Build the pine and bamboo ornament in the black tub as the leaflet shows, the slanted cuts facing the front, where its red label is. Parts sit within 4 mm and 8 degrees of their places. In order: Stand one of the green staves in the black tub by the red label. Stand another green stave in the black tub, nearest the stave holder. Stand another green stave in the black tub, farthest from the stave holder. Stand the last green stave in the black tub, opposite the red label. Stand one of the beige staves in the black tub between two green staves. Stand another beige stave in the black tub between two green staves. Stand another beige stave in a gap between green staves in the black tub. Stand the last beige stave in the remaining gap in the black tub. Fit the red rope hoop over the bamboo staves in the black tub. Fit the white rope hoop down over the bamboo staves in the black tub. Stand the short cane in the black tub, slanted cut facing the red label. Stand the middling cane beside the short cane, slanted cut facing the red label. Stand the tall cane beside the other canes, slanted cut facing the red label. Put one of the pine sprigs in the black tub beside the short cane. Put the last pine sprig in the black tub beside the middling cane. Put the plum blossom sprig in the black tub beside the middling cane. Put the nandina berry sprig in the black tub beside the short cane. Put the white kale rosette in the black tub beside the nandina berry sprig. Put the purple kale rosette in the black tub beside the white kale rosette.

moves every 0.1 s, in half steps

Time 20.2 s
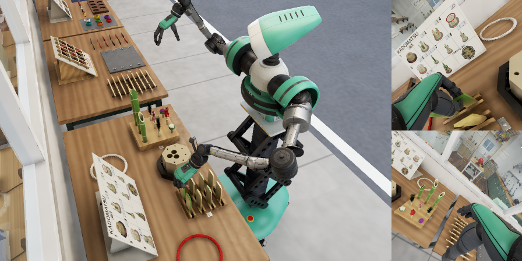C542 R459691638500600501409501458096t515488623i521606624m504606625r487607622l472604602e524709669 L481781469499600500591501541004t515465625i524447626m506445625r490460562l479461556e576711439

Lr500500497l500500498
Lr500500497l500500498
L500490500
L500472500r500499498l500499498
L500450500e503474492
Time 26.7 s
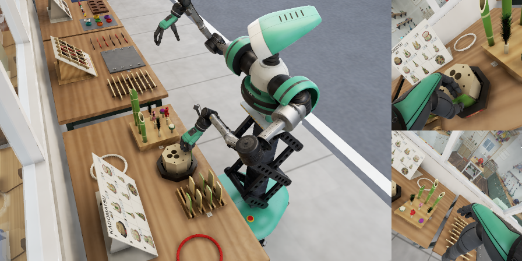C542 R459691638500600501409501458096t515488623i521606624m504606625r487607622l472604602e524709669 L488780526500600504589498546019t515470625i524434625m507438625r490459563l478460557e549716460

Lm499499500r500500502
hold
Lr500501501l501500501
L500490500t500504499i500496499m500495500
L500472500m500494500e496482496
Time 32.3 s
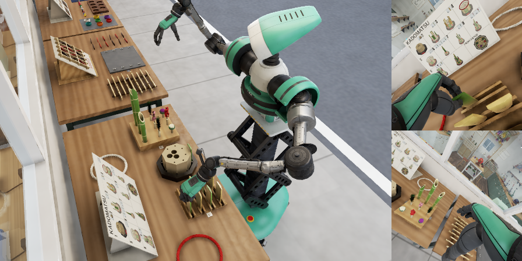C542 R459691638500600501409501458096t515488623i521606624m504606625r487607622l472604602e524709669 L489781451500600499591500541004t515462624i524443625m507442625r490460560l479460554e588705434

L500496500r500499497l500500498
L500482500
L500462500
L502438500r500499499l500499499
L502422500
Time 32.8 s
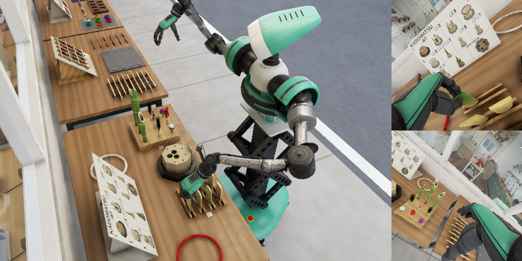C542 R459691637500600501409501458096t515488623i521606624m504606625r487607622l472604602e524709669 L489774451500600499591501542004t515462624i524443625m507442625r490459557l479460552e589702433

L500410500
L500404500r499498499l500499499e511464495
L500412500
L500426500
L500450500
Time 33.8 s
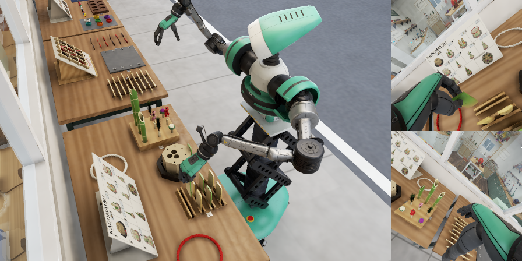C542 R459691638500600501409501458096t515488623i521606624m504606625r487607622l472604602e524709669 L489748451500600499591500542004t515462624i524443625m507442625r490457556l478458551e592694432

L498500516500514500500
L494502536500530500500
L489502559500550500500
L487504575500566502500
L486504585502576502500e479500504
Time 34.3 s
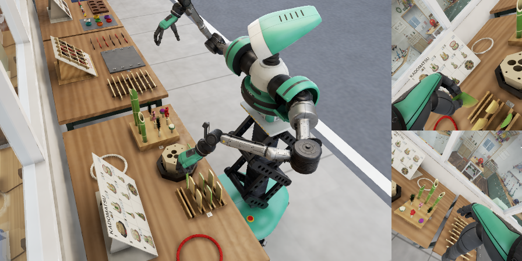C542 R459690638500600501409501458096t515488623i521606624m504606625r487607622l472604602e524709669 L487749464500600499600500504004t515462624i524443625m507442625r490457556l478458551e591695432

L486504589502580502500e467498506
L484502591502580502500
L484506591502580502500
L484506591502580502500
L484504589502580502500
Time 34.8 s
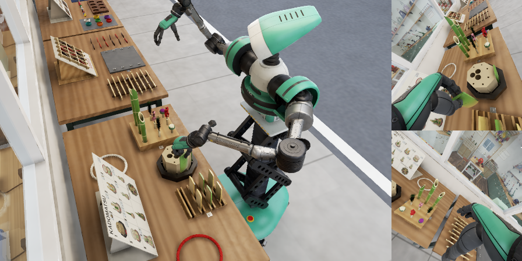C542 R459690637500600501409501458096t515488623i521606624m504606625r487607622l472604602e524709669 L483750487499600501578501437004t515462624i524443625m507442625r490457556l478458551e579696435

L487504581502572502500
L488504571502562502500
L492502549500544500500e453508525
L495500530500528500500i499509497m499509496e470500517
L499498512
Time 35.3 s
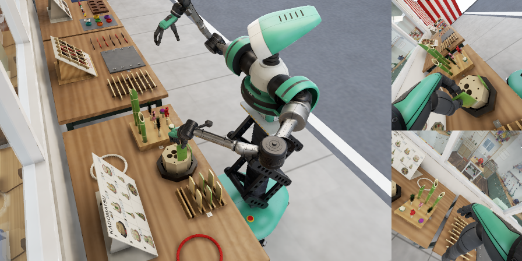C542 R459691638500600501409501458096t515488623i521606624m504606625r487607622l472604602e524709669 L480751501499600502545502411004t515462624i524443625m506442625r490457556l478458551e565700442

hold
hold
L500500500
hold
hold
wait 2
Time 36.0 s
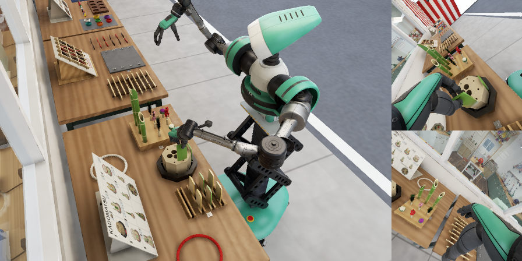C542 R459691638500600501409501458096t515488623i521606624m504606625r487607622l472604602e524709669 L481751501499600502545502411004t515462624i525444625m506442625r490457556l478458551e565700442

L500518500500502500500
L498540502
L498566502
L498580500
L500580500
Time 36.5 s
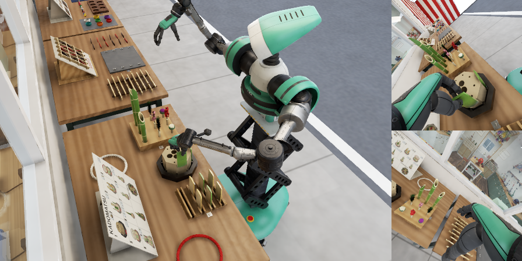C542 R459691638500600501409501458096t515488623i521606624m504606625r487607622l472604602e524709669 L480765501499600502545502411004t515462624i525444625m506442625r490457556l478458551e564705443

L500566502t503483494e493522509
L497548506
L497534508
L499530506498500500500
L500530502
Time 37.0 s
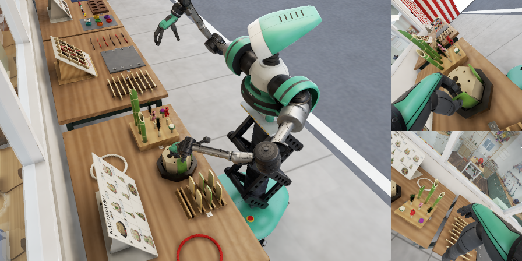C542 R459690638500600501409501458096t515488623i521606624m504606625r487607622l472604602e524709669 L480776502500600501544501410004t516462624i525444625m506443625r490457556l478458551e563710446

L500528500
L500522500
L500514500
hold
hold
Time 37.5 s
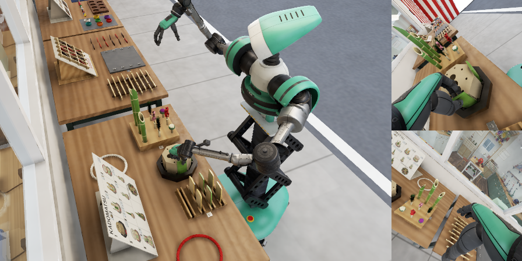C542 R459690637500600501409501458096t515488623i521606624m504606625r487607622l472604602e524709669 L480780502499600501544501410004t516463625i524444625m506443625r490457556l478458551e562712446

hold
Lt502487496i498506498m500506497
Lt501496499i499502499m500502499
Lt500501500i500499500m500499500
Lt500501500m500499500
Lt500501500i500498500m500498500
Lt500501500i500497500m500497500
Lt500504499i500494500m500495500r500501501l500501501
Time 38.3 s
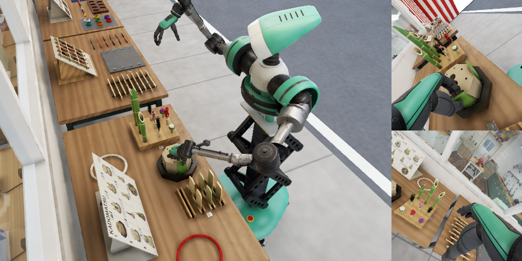C542 R459691638500600501409501458096t515488623i521606624m504606625r487607622l472604602e524709669 L480780502499600501544501410010t516466625i524442625m506440625r490457556l478458551e562713447

Lt500504499i500494500m500497500r500501502
Li500494500r500502506l501502505
Li499496500r500501504l501501504
Li499500500r500501507l501501506
hold
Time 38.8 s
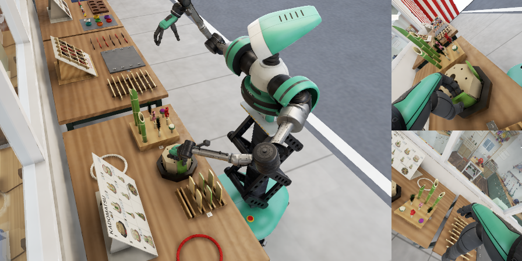C542 R459691638500600501409501458096t515488623i521606624m504606625r487607622l472604602e524709669 L480780502499600501544501410018t515469624i523435625m506438625r490459563l479461557e562713447

Li500502500r500501503l501501503
Lr500500502
Lr500500501l500500501
L500496500t500504500i500496500m500495500
L502480500
L502462498500504500500
L509446493500516500500
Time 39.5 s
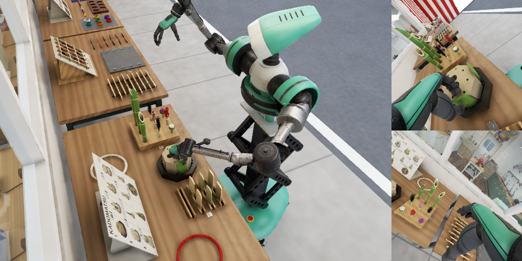C542 R459691638500600501409501458096t515488623i521606624m504606625r487607622l472604602e524709669 L480777502499600501544501410025t515473624i523433625m506433625r490460566l479461560e563711446

L518444486500532500500
L527460475500552500500e496486500
L534484466500566500500e487494507
L538496464500574500500e483498510
L538500464498576500500e478498514
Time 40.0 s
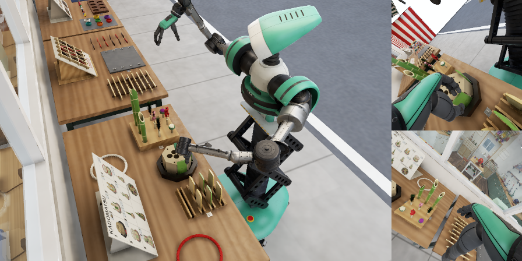C542 R459691638500600501409501458096t515488623i521606624m504606625r487607622l472604602e524709669 L487769496499600501499501400025t515473624i523433625m506433625r490460566l479461560e561709446

L539498462498578500500e478496516
L539498462498578500500e478494516
L540498464498576500500e480492514
L541500462498576500500e483490510
L539500462498576500500
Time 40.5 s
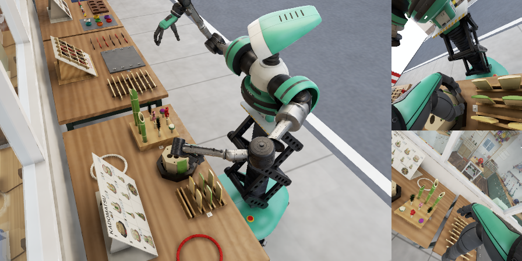C542 R459690638500600501409501458096t515488623i521606624m504606625r487607622l472604602e524709669 L497768486499600501437500422025t515473624i523433625m506433625r490460566l479461560e557707449

L538504464498574500500
L531518471498560500500
L523534478498544498500
L513536489498524498500
L504528496
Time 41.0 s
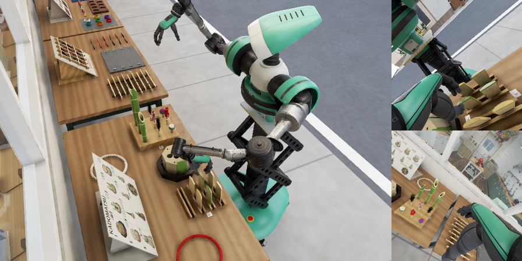C542 R459690638500600501409501458096t515488623i521606624m504606625r487607622l472604602e524709669 L504773479500600501409500458025t515473624i523433625m506433625r490460566l479461560e556708450

L500516500
hold
hold
hold
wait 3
L500512500
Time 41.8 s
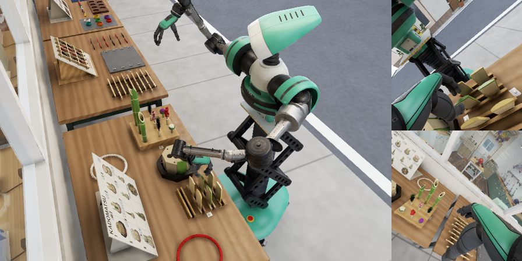C542 R459691638500600501409501458096t515488623i521606624m504606625r487607622l472604602e524709669 L504775479499600500409500459025t515473624i523433625m506433625r490460566l479461560e556709450

L502526500498500500500
L502530500e493506507
L500524500
hold
hold
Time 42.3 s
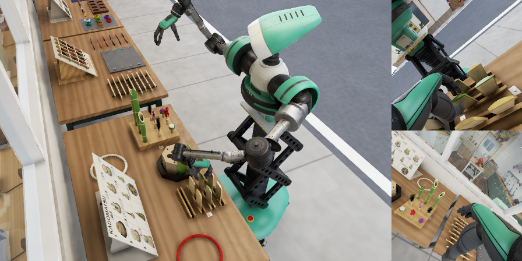C542 R459691638500600501409501458096t515488623i521606624m504606625r487607622l472604602e524709669 L504781479500600499409499459025t515473624i523433625m506433625r490460566l479461560e555710451

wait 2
L500500500
Lt500497500i500504500m500504500
hold
Lt500497500i500504500m500504500
Lt500497500i500504500m500504500
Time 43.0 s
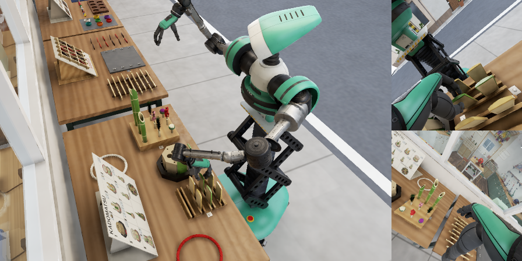C542 R459691638500600501409501458096t515488623i521606624m504606625r487607622l472604602e524709669 L504781479500600499409499459018t516470624i524437625m506437625r490460566l479461560e555710451

Li500504500m500504500
Lt499497500i500504500m500504500
Li500504500m500504500
Lt500497500i500504500m500504500
Lt500497500i500504500m500504500
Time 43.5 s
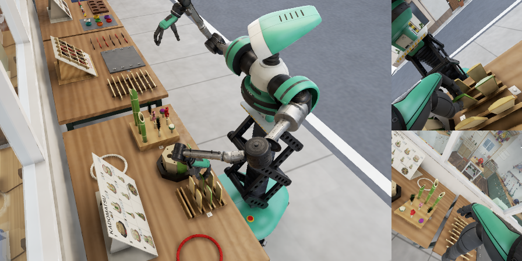C542 R459691638500600501409501458096t515488623i521606624m504606625r487607622l472604602e524709669 L504781479500600499409499459008t515466624i524444625m506443625r490460566l479461560e555710451

Lt500497500i500504500m500505500
Lt500501500i500505500m499500500
Lt501496499i500501499m500501499
Lt501489497i499503498m500504498r500500498l500499498
Lt502482494i498505497m500507496r500500497l501500497
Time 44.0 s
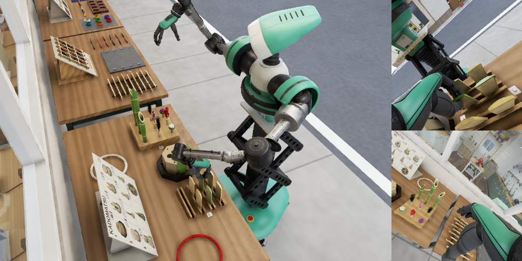C542 R459691638500600501409501458096t515488623i521606624m504606625r487607622l472604602e524709669 L504781479500600499409499459005t515465624i524445625m506445625r490460565l478461559e555710451

Li498507497r500500497l501500497
Li498508497m499508496r500500497l501499497
Lr500500497l501500498
Lr500500497l500500498
Lr500500497l500500498
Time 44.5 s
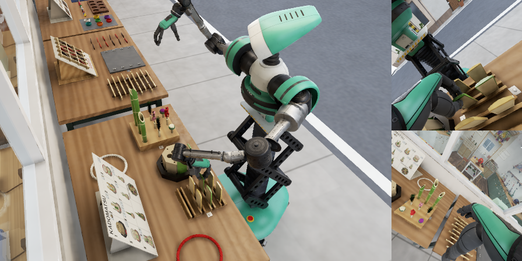C542 R459691638500600501409501458096t515488623i521606624m504606625r487607622l472604602e524709669 L504781479500600499409499459004t515464624i523445625m506445625r490460561l479460555e555710451

L500490500
L500472500r500499497l500499498
L500450500
L502430500
L502416500t501485495r500499499l500499499e504460486
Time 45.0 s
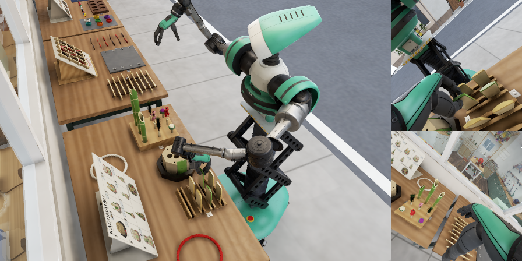C542 R459691638500600501409501458096t515488623i521606624m504606625r487607622l472604602e524709669 L504770479499600499409499459004t515464624i523445625m506445625r490459557l478459552e556707449

L500406500e499442488
L500408500e499434490
L500418498r499499499e499440494
L502438500e498456498
L500458500e496470502
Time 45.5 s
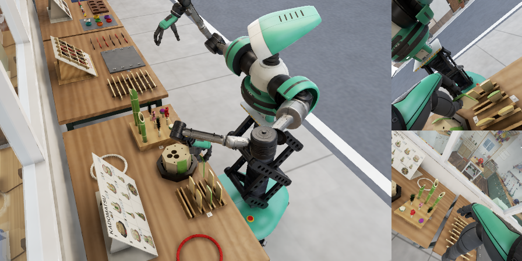C542 R459690638500600501409501458096t515488623i521606624m504606625r487607622l472604602e524709669 L504750479499600499409499459004t515464624i523445625m506445625r490458556l478458551e557693447

L500478500e498482502
hold
hold
hold
L490498515500488498500
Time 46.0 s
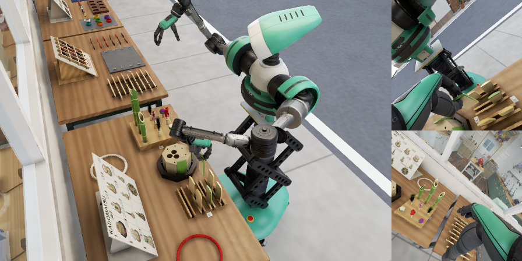C542 R459691638500600501409501458096t515488623i521606624m504606625r487607622l472604602e524709669 L504748480500600499409499458004t515464624i523445625m506445625r489458556l478458551e556690447

L478498534500474498500
L461498556500456500500
L449498573500444500500e477504522
L442498584500436500500e473502525
L440500588500432500500e477504524
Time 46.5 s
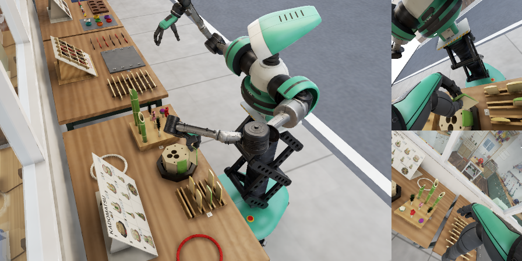C542 R459691638500600501409501458096t515488623i521606624m504606625r487607622l472604602e524709669 L492748496501600499436500423004t515464624i523445625m506445625r489458556l478458551e550692452

L440500588502430502500e480504520
L440502588502430502500e484502518
L440504588502430502500e484502518
L439506590500428502500e486498519
L439508590500428502500e481494522
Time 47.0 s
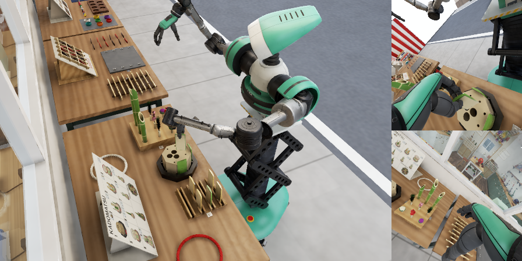C542 R459691637500600501409501458096t515488623i521606624m504606625r487607622l472604602e524709669 L477749519502600499493499400004t515464624i523445625m506445625r489458556l478458551e545692458

L440506588502432502500e479488528
L445506578502438502500
L454504567502446504500
L469504547500462504500
L481500528500478504500
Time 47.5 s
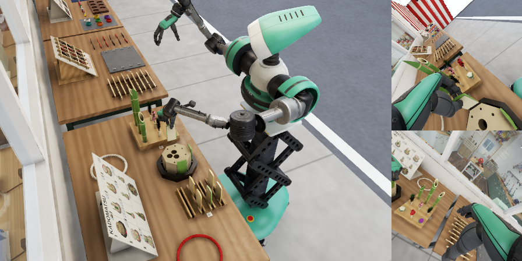C542 R459691638500600501409501458096t515488623i521606624m504606625r487607622l472604602e524709669 L465751535501600500536499407004t515464624i523445625m506445625r489458556l478458551e539689466

L490500513500488502500
hold
hold
hold
hold
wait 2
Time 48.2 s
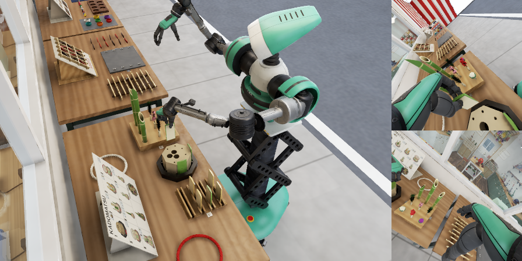C542 R459691638500600501409501458096t515488623i521606624m504606625r487607622l472604602e524709669 L464751537500600500541499409004t515464624i523445625m506445625r489458556l478458551e539688467

L500520498502502500500
L498542498
L498566498e495530507
L498576500500500502500
L502576500
